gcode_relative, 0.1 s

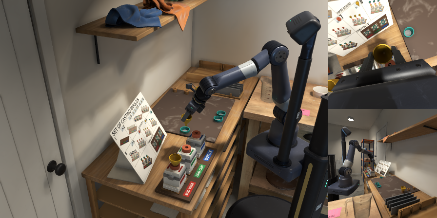R 316 464 222, 44 20 -88, 42 -91 1, 53. Base. Camera -743 1324 1050, 72 -49 -50, -57 -82 -1

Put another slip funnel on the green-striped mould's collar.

G91 G1 X-22.4 Y17.5 Z0.3 A-0.6 B0.0 C1.0 S43.2
